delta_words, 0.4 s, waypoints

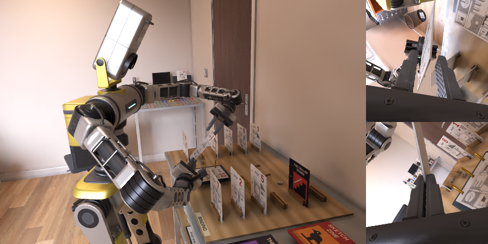R 16 457 1008, 26 -16 95, 73 68 -8, 1. L 109 370 1133, -60 59 -54, 74 67 -9, 26. Base. Camera 604, -1 27 96, 100 5 0

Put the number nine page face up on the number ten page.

R right 5 down 9 away 10 tipnear 2 ccw 1 tipleft 14 close 1 L right 15 up 6 away 26 tipaway 4 cw 2 tipright 4 B500500500
